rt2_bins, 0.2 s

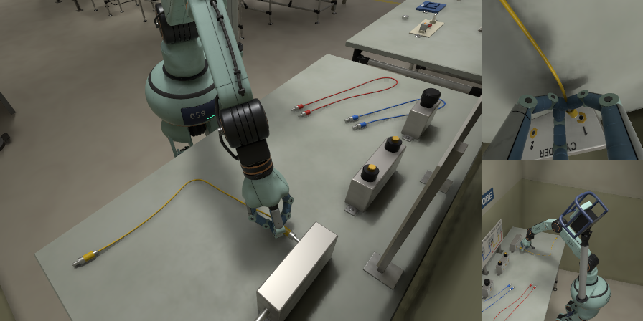R 660 -27 887, 35 8 -93, 55 79 28, 0, tips 0 3 130, 8 9 130, -9 -1 131. Camera 941 -205 1430, -66 26 -71, 42 90 -6

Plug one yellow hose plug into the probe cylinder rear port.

0 130 129 126 128 128 128 255 128 123 133 134 132 134 122 132 135
